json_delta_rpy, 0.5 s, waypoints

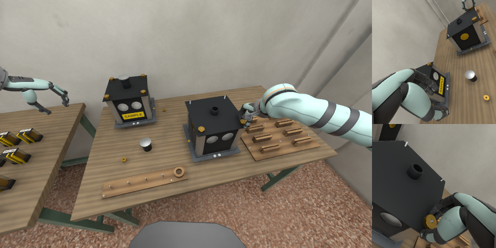R 511 -220 996, -1 -1 -100, 100 9 -1, 31, tips 13 18 105, 18 61 106, 3 61 106. L 437 423 1123, 0 0 -100, -82 57 0, 36, tips 13 -15 105, 18 -63 106, 3 -64 105. Base. Head 2 42. Camera 126 3 1395, 68 2 -74, 3 -100 0

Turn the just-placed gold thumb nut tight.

{"right": {"position": {"x": 1.8, "y": -0.6, "z": -0.8}, "rotation": {"roll": 0.4, "pitch": -0.4, "yaw": 63.4}, "thumb": {"thumb_x": 0.2, "thumb_y": -0.1, "thumb_z": 0.0}, "index": {"index_x": 0.6, "index_y": -1.1, "index_z": -0.1}, "middle": {"middle_x": 0.0, "middle_y": 0.2, "middle_z": 0.0}}, "left": {"position": {"x": 0.9, "y": 0.5, "z": -0.7}, "rotation": {"roll": 0.0, "pitch": 0.1, "yaw": 0.0}, "grip": 0.45, "thumb": {"thumb_x": 0.1, "thumb_y": 0.1, "thumb_z": 0.0}, "index": {"index_x": 0.0, "index_y": -0.1, "index_z": 0.0}, "middle": {"middle_x": -0.1, "middle_y": -0.3, "middle_z": 0.0}}, "base": {"forward": -0.2, "left": 0.0, "turn_left": 0.0}, "head": {"pan": 0.1, "tilt": 0.0}}
